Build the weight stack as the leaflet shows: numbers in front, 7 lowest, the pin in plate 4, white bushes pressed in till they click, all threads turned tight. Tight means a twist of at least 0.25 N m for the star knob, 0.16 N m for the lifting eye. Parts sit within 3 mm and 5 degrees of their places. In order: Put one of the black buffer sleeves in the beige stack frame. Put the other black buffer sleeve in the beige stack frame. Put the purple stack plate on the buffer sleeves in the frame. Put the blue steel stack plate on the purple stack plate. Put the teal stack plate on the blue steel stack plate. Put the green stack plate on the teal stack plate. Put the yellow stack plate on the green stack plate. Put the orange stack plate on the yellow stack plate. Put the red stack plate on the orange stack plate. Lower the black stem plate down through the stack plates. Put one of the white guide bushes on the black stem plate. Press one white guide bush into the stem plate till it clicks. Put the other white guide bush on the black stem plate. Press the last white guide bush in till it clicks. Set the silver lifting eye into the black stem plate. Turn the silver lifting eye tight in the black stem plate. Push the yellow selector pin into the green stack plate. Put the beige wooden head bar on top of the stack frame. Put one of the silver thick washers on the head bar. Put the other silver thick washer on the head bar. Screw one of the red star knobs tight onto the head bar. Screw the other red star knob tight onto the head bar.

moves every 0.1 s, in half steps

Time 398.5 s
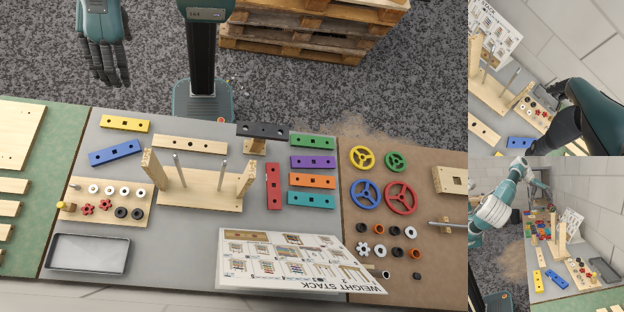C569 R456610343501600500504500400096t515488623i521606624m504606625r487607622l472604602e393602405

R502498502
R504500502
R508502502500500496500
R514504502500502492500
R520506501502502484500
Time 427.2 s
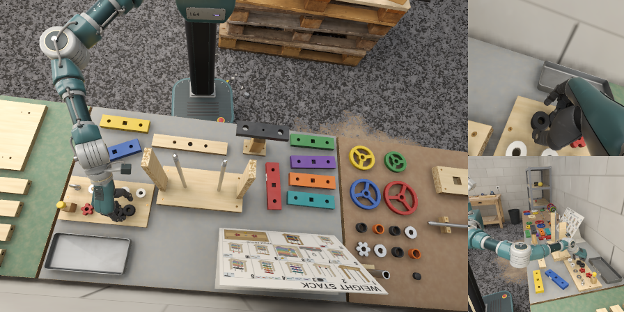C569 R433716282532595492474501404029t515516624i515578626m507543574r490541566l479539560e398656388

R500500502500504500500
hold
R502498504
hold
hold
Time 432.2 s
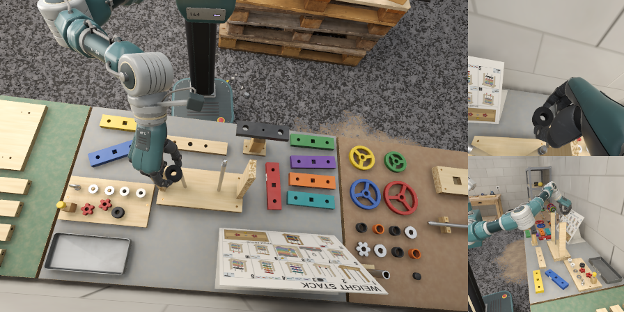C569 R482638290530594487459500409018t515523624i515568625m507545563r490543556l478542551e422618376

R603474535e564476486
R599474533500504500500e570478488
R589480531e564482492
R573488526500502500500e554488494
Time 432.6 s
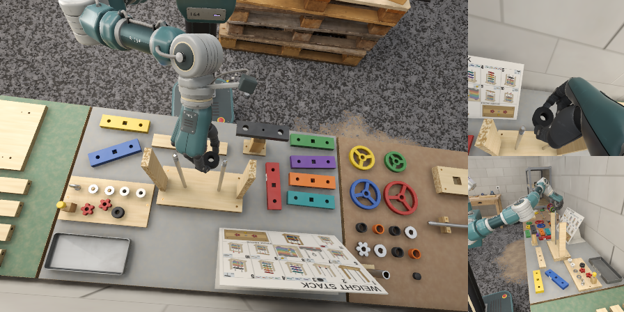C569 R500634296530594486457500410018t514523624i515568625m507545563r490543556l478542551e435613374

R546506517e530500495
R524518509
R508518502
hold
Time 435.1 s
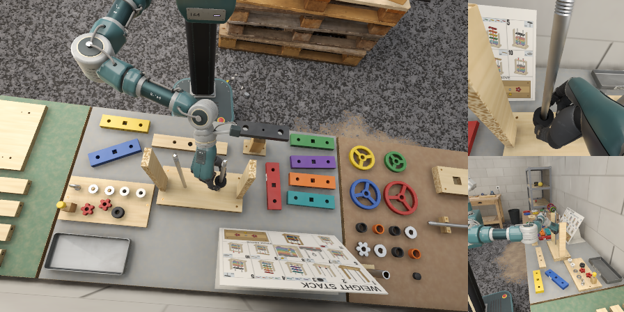C569 R508694298544587478456500410018t514524624i515568625m507545563r490543556l478541551e426646371

R502594504e506548502
R502590504e510550502
R502578502e512544502
R502560502e510534502
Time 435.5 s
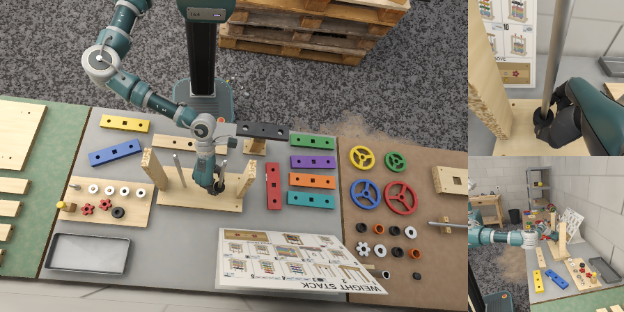C569 R508713299544587478456500410018t514524624i515568625m507545563r490543556l478542551e428655372

R502540502e508524502
R502526502e506516502
R502520502
hold
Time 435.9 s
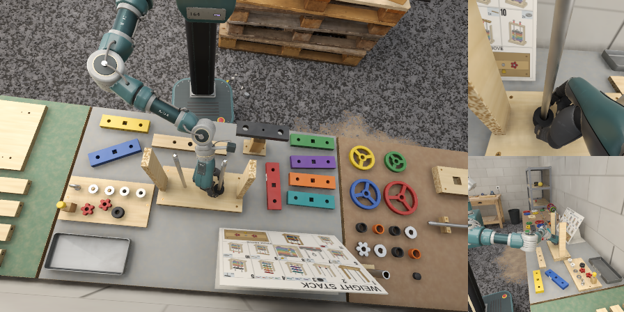C569 R508719299543587478456500410018t514524624i515568625m507545563r490543556l478541551e429659372

hold
hold
R502500502
Rt502514497i503484496
Rt501505499i501495499
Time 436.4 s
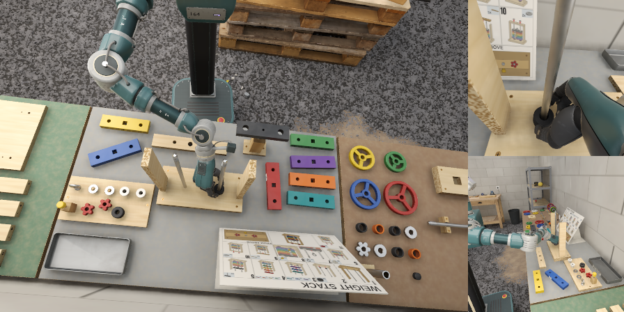C569 R508720299543587478456500410018t514524624i515568625m507545563r490543556l478542551e429659372

Rt500499500i500501500
Rt500499500i499501500
Rt500498500i500501500
Rt500498500i500502500
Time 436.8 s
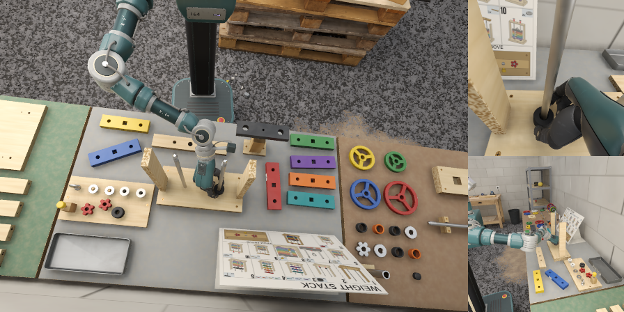C569 R508720299543587478456500410022t514521624i515571626m507545563r490543556l478541551e429659372

Rt500495500i500506500m500499502r500499501l500499501
Ri500506499m500499505r500497503
Ri500504500m500498507r500498506l501498505
Rt501499501m500499507l501499504
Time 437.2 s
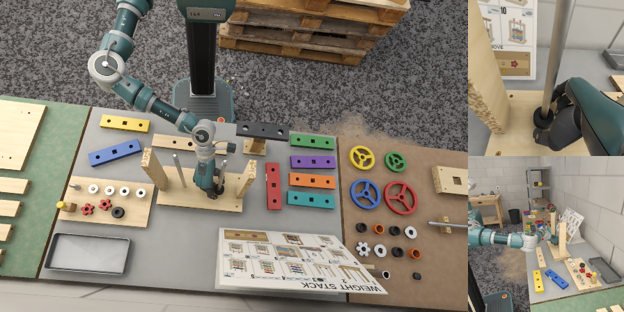C569 R508720299543587478456500410028t514517624i515577625m507544568r490540559l478540553e429659372

R500496504m499500506r500500503
R488488510r500500502l500500502
R473478517500502500500t500499500i500501500r500500502
R459470535500508500500m500500501r500500502l500500502
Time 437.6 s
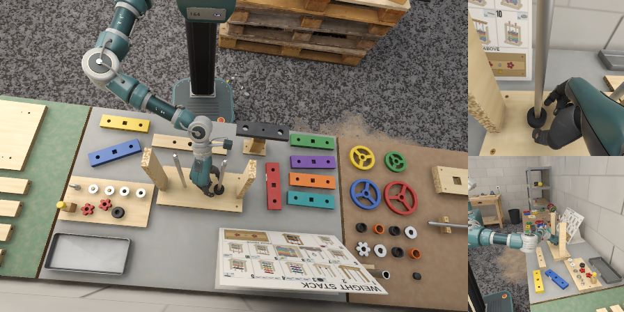C569 R504717301543587478455500411029t515516625i515578626m506544574r490540563l478539557e425658373

R450466553500514500500r500500502e445482516
R446470572500522500500r500500502l501500502e447486518
R445478586500530500500r500500502e451494521
R440482584500532502500e451496523
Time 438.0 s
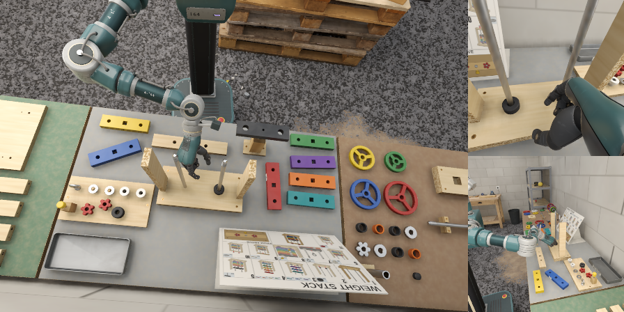C569 R493711316539587470440499420030t515516625i515578626m506543574r490540566l479539559e414656377

R428486572502528502500l500500501e445496528
R413492549502522500500e435494538
R403500529502516500500e425492548
R398504511e424492556
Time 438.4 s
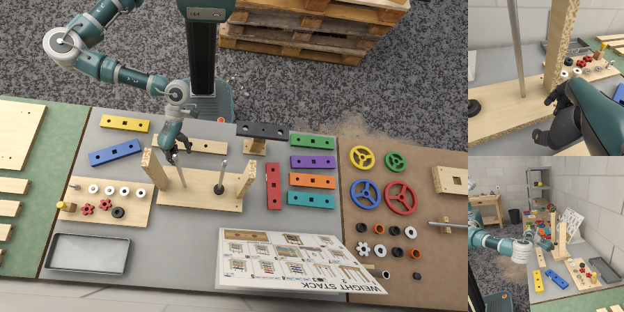C569 R473710325534587465429500430030t515516625i515578626m506543574r490540566l479539560e401654385

R396506499500504502500e428490560
R396504489500506502500e434490560
R401504481500506500500e444488556
R405502467500508500500e459488545
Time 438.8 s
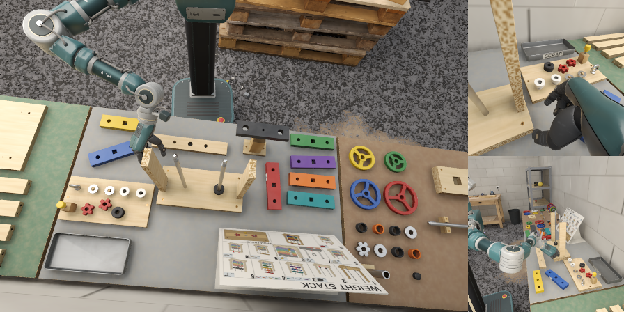C569 R451711322533587464426500432030t515516625i515578626m506543574r490540566l479539560e387652397

R409498453500512500500e475490529
R422496438500516500500e492496510
R432492426500518500500e508498490
R448492416500520502500e523500473
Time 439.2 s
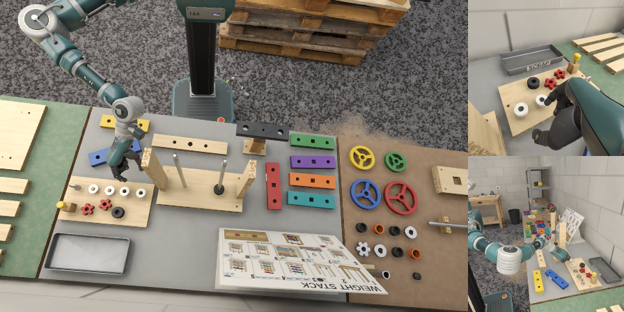C569 R436711310529588461420500440030t515516625i515578626m506543574r490540566l479539560e385651400

R459488409500522502500e537500457
R467488405500522502500e545498451
R469488407498522502500e554500448
R472504419498518500500e551508455
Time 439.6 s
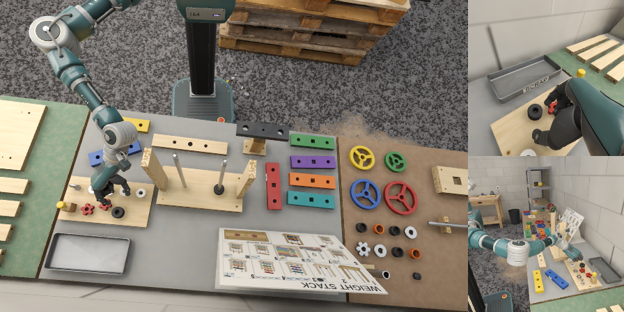C569 R426709288522588457411500455030t515516625i515578626m506543574r490540566l479539560e394650390

R480522437500514500500
R489534466500510502500
R498532488
R502520500
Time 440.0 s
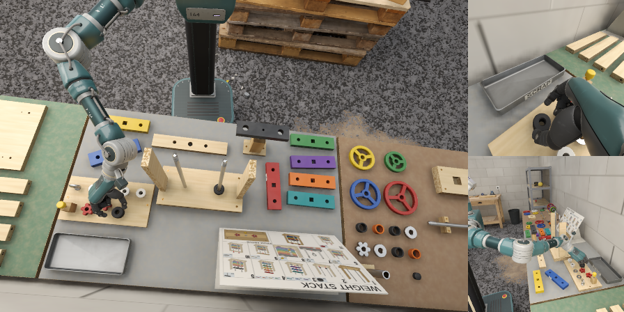C569 R424716281519588456409500460030t515516625i515578626m506543574r490540566l479539560e401654384

R502506502498500500500
hold
hold
R504510502
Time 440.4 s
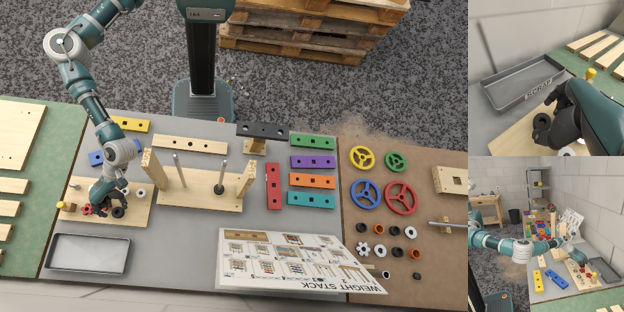C569 R424716281519588456409499459030t515516625i515578626m506543574r490540566l479539560e401655384

R504520502498500500500
R502526502
R500526504
R502522502
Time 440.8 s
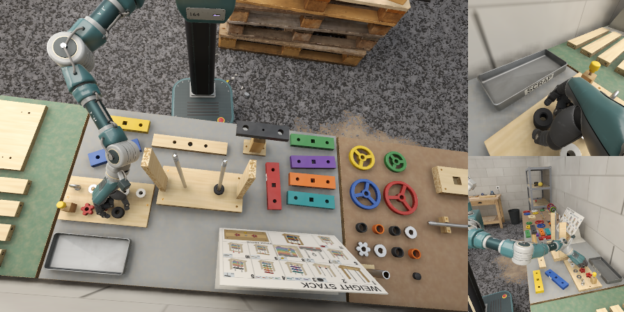C569 R424721281519587455409499459030t515516625i515578626m506543574r490540566l479539560e402657384

R502518502
R502510502
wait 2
Rt500503500i500497500
Rt500509500i500491500
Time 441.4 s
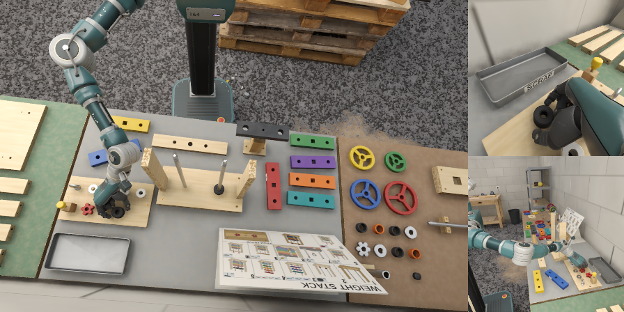C569 R424724281519587455409499459029t515516625i515578626m506543574r490540566l479539560e403659384

Rt500502500i500498500
Rt501509499i501491499m500500499r500500499l500500499
Rt502516496i502484496m500500497r500500497l500500497
Rt502521494i503479494l501500497
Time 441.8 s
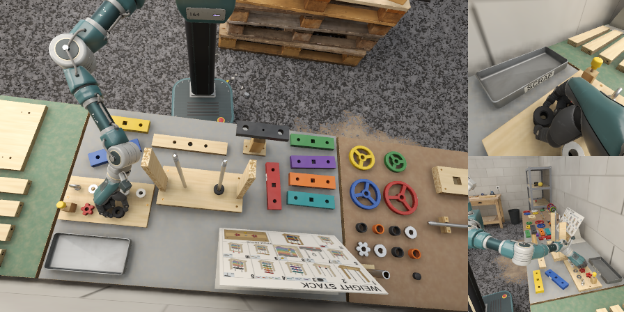C569 R424724281519587455409499459018t515524624i516570625m506543573r490540565l478539558e403659384

Rt501519495i502481495m500500497r500500497
Ri502481495m500500497r500500497l501501498
Rm500500497l501500498
Rm500500497r500500497l500500498
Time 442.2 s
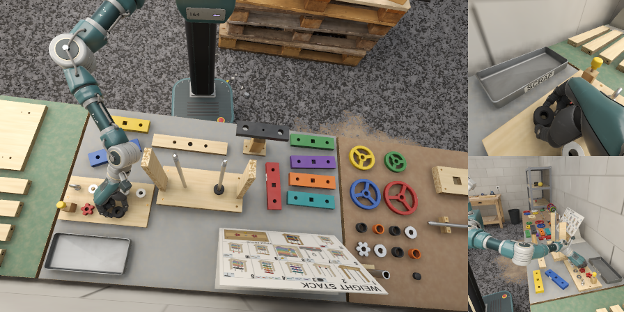C569 R424724281519587455409499459017t514524624i516570625m506543568r490540561l479540555e403659384

Rt503519495m500500497r500500497l500500498
R502496502
R502478502m500500497r500501497l500501498e500486496
R502456502
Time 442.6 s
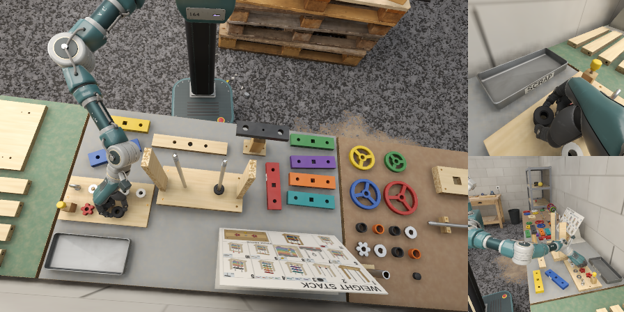C569 R424722281519587455409499459017t515524624i516570625m506543565r490540558l479540553e403658384

R504436504
R508426506500502500500m500501498r500501499l500501499
R516410510500504502500
R526398515500506500500e496456498
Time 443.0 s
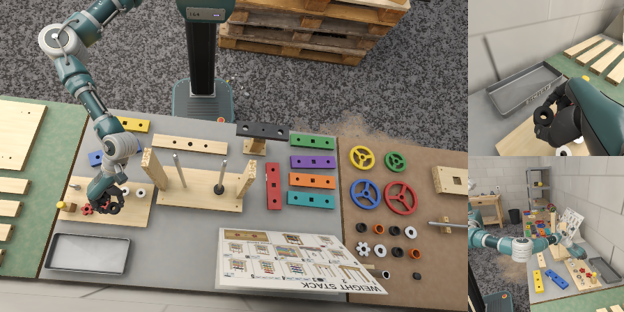C569 R426704282518587454408499461018t515524624i516570625m506544563r490541557l478542551e400651385

R530392517500506500500m500501500r499501499e498450498
R530392517500506500500e502452496
R530390517500508500500e508458494
R532390517500508500500e516456488
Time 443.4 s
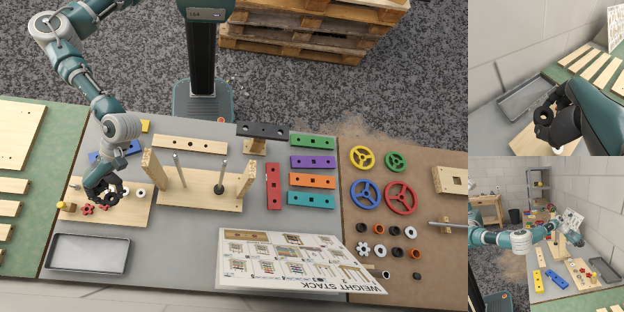C569 R432681285516587453406499466018t515524624i516570625m506545563r490542556l478542551e400641384

R531390519500506500500e516454490
R533390519500506502500e520452491
R539394521500508500500e528454487
R547398521502508500500e536452485
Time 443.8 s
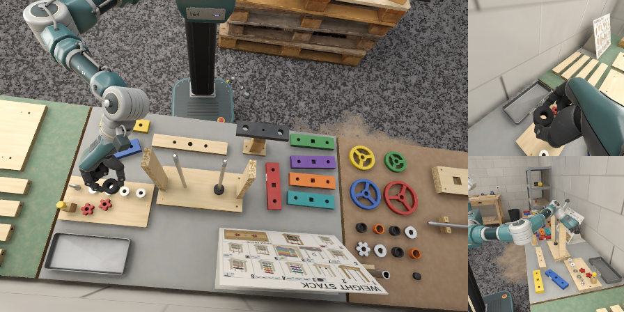C569 R438661288514587453404499471018t515524624i516570625m506545563r490542556l478542551e404631382

R559406524502508500500
R571414528500510500500
R583430532500510500500
R593440535500510500500
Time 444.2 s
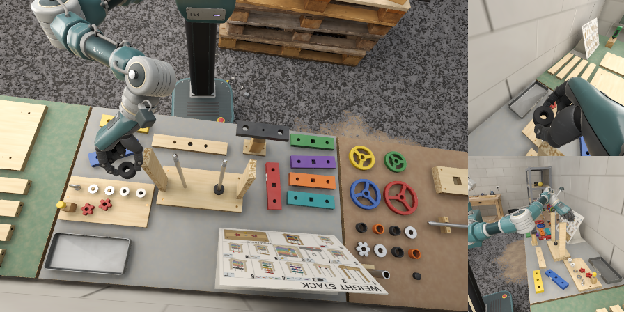C569 R455642294511587452402500478018t515524624i516570625m506545563r490542556l478542551e415622378

R599452535500510500500e574454484
R599458535500510500500e578436494
R591466533500508502500e574434502
R577476528500508500500e566446506
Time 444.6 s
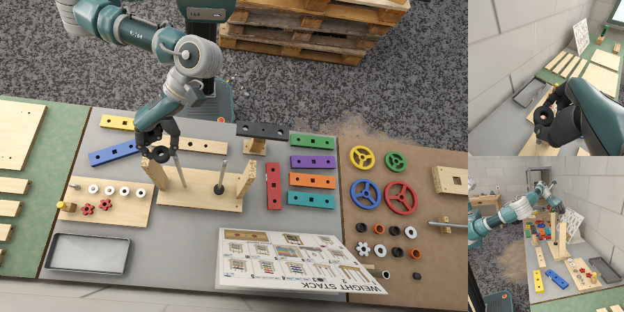C569 R473635300508587452401499484018t515524624i516570625m506545563r490542556l478542551e431610377

R550498517e544466505
R526516511e520482505
R508516504e508494500
R504506502500500500500e504500500
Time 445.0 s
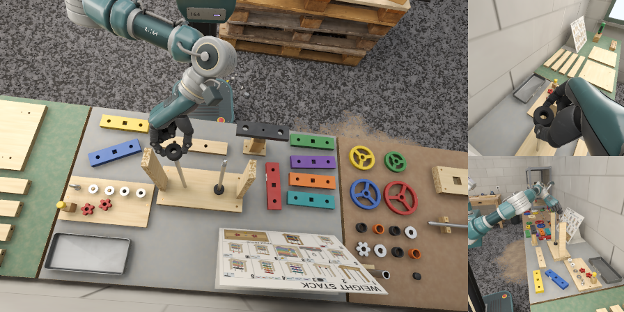C569 R479636302507587451401500486018t515524624i516570625m506545563r490542556l478542551e436605378

hold
hold
R502506504
R500514504
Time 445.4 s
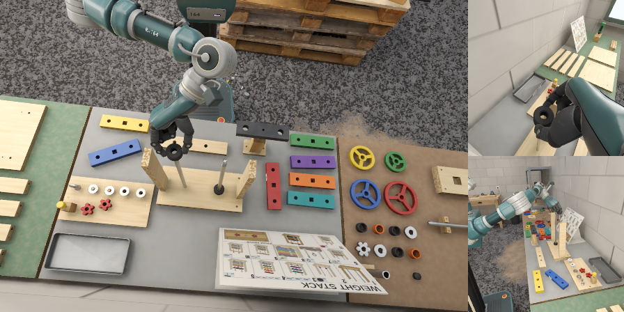C569 R480637302507587451401500486018t515524624i516570625m506545563r490542556l478542551e437605378

R500520502
R502522502
R502522502
R502524502
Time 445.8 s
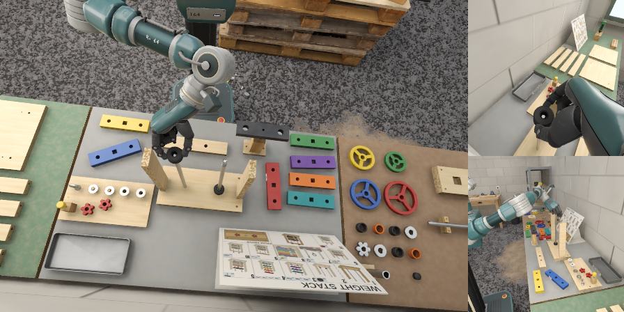C569 R479642302507587451401500486018t515525624i516570625m506545563r490542556l478542551e436607377

R502532502
R502542502
R502552502502500502500e498520492
R502562504e498524490
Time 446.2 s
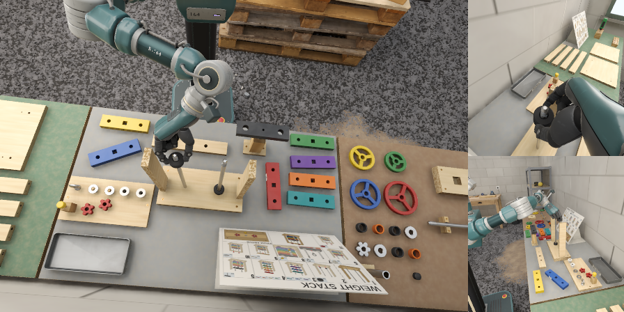C569 R479652302506588452401499486018t515525624i516570625m506545563r490542556l478542551e435611375

R502576504t504518496r500501500e496534488
R502588502e494544486
R502596502e496548486
R502596502e500548486
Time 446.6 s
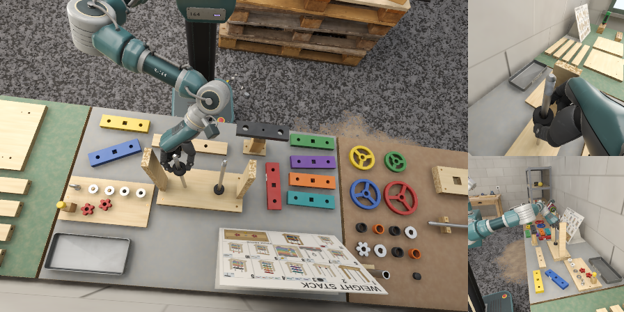C569 R479671302506588452401499486018t517524624i516570625m506545563r490543556l478542551e434619373

R500596504e500548488
R502594504t501519495e502552488
R502596504e504550490
R502594502e508554490
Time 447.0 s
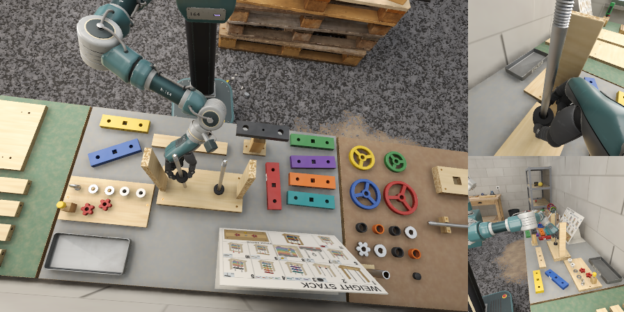C569 R479689302506588452401499486018t516525624i516570625m506545563r490543556l478542551e434629370

R502594502e510552492
R502594502e514554492
R502588502e514552494
R502578502e514544496
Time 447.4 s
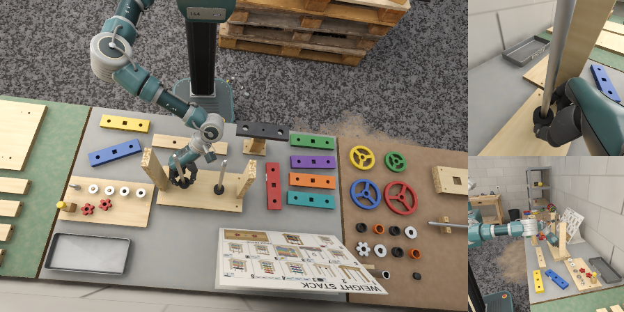C569 R479711302505588452401498486018t516525624i516570625m506545563r490543556l478542551e437640369

R500558504
R502538504
R500524502
R502520502
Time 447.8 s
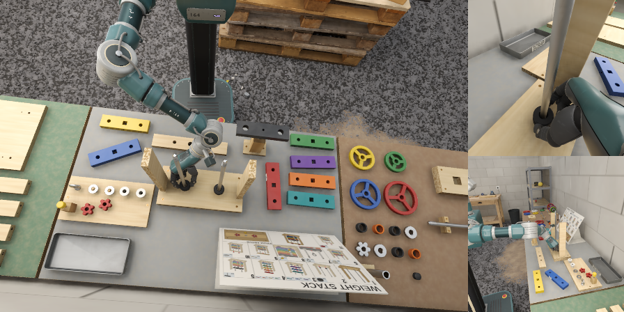C569 R479720303505588452401498486018t516525624i516570625m506545563r490543556l478542551e438646369

hold
hold
hold
Rt501514497i502486497
Rt500505499i500495499
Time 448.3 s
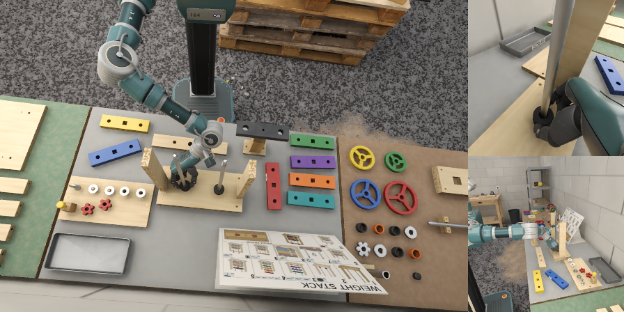C569 R479720303505588452401498486018t516525624i516570625m506545563r490543556l478542551e439647369

Rt500499500i500501500
Rt500499500i500501500
Rt500498500i500501500
Rt500498500i500502500
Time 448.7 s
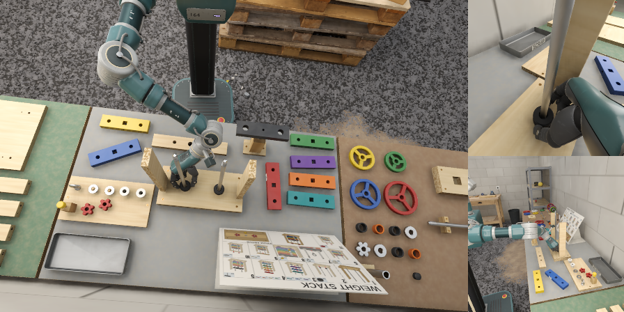C569 R479720303505588452401498486022t516522624i516572625m506545563r490543556l478542551e439647369

Rt500494500i500505500m500499502r500499501l500499501
Rm500499505r500498504l500498504
Rm500500506l500499503
Rm500500506r500499507l501499505
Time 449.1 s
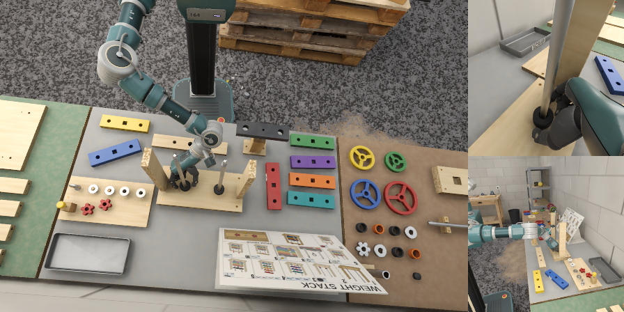C569 R479720303505588452401498486029t516517624i516577626m506544568r490541560l478540554e439647369

R500498504m500500506l501499504
R497488518m500499505r500500504l501499504
R499476532t499500500r500500502
R507472546502492500500r500500502
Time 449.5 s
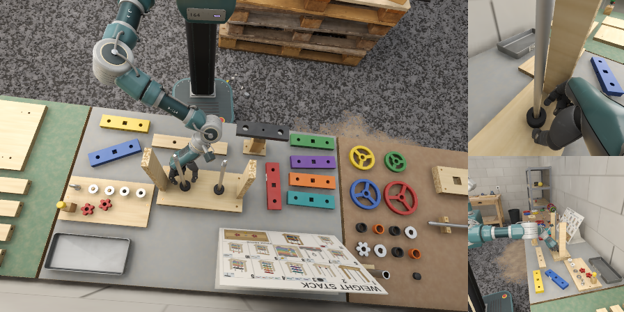C569 R479717307506587452401499486029t515516624i516577626m506544574r490540565l479539559e436645369

R518476555506484502500l500500501e480474503
R534476559510474504500
R548476561512468508500
R556478566514466508500
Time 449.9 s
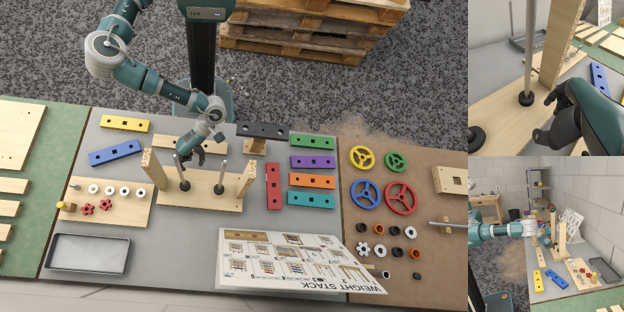C569 R487712320511591460406497466029t515516624i516577626m506544574r490541566l478539560e434640369

R558476566514466508500e516474498
R558474568514464510500e520470499
R560474568514464510500e522472499
R560474568514464508500e524476499
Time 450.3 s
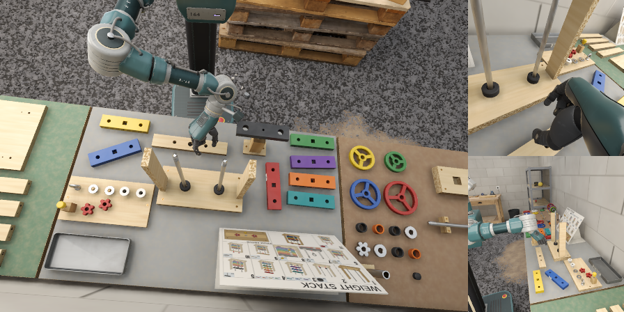C569 R499707334514595473418495443029t515516624i516577626m506544574r490541566l478539560e438634369

R560476566512464508500e526476499
R556476566512466508500
R554476562512468508500
R545482549510474506500
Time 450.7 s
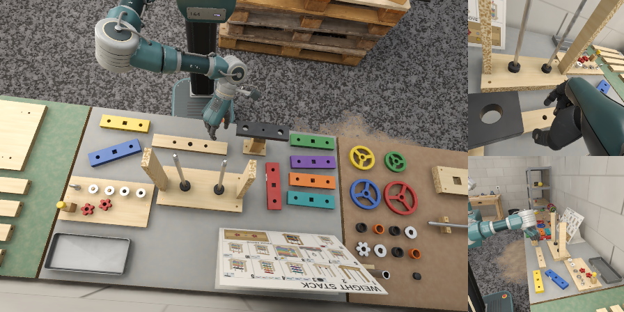C569 R511702347514598484435497424029t515516624i516577626m506544574r490541566l478539560e444629369

R533488537508480504500
R517492519
R506496508502496502500
R502500502
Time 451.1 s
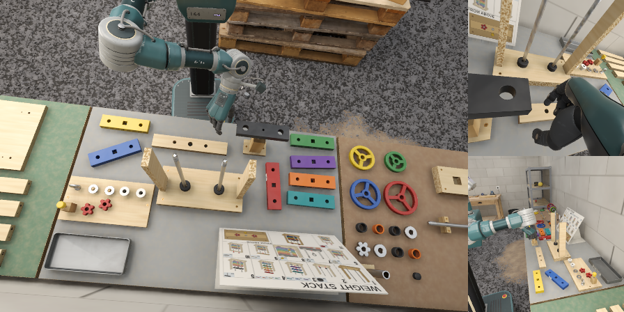C569 R514701351513598488440498420029t515516624i516577626m506544574r490541566l478539560e446628369

hold
hold
R500494502e500490500
R500482502e500478500
R502468502e500468500
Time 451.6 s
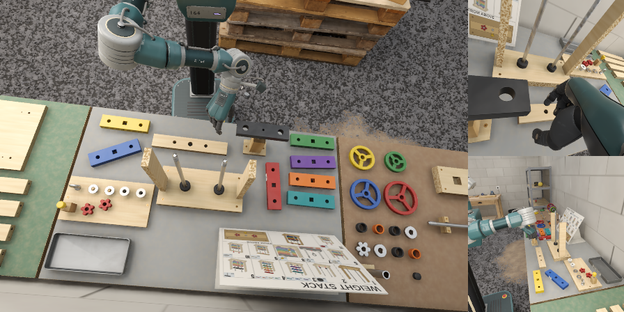C569 R514699351513598488440498420029t515516624i516577626m506544574r490541566l478539560e446626369

R502458502e500460500
R502448502e498452500
R502440502e498448502
R502450502e498456502
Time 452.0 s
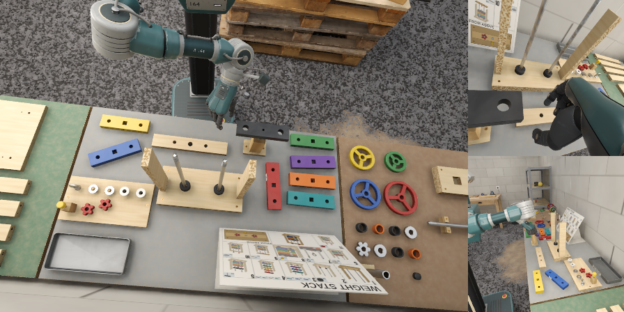C569 R514690351513598488440498420029t515516624i516577626m506544574r490541566l478539560e446616369

R502464502e498466500
R502468502e500468498
R502458502e500460500
R502460502e500462500
